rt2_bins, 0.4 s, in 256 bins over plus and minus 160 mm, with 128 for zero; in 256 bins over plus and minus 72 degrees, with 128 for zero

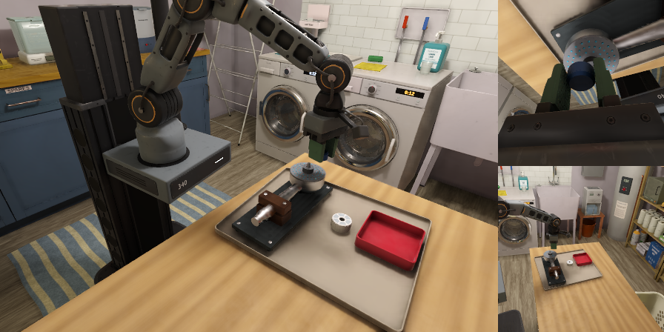R 529 88 137, 1 0 -100, -34 -94 0, 32. Base. Camera 709 -529 468, -46 73 -52, 84 54 2

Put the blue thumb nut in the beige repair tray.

0 190 135 119 128 128 127 185 128 128 128
